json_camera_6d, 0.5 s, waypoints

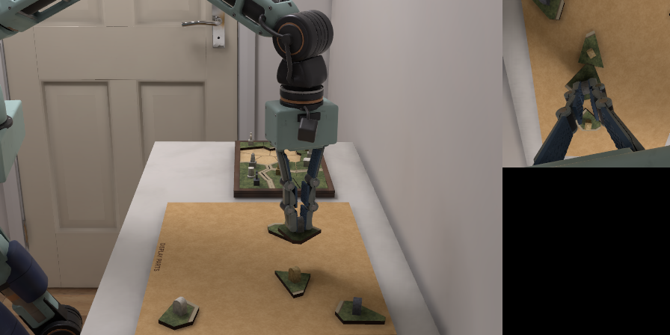R 74 76 1060, 0 93 35, -95 11 -28, 11. Base. Camera 553, 1 -93 -36
{"arm": {"position": [0.074, 0.076, 1.060], "rotation": [0.303, 0.337, -0.891, -0.953, 0.110, -0.283], "gripper": 0.011}, "base": [0.000, 0.000, 0.000]}

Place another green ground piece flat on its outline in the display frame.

{"arm": {"position": [0.078, 0.019, 1.206], "rotation": [0.897, 0.165, -0.410, -0.442, 0.322, -0.837], "gripper": 0.009}, "base": [0.000, 0.000, 0.000]}
